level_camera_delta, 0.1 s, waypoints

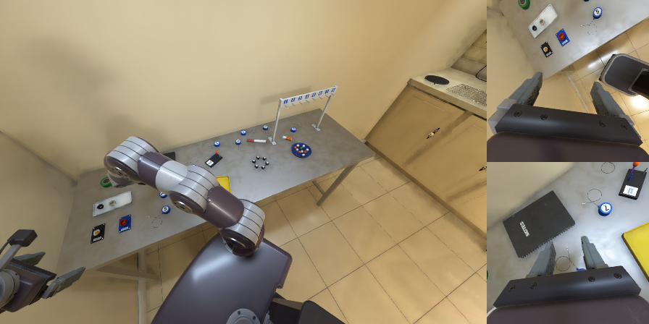R -428 666 468, 7 77 64, 99 0 -11, 51. L -464 479 49, -21 91 37, 90 32 -28, 94. Base. Head -58 51. Camera 775, 0 78 63, 100 0 0

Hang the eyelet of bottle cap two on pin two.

R497505503500500501500 L501500500501501499500
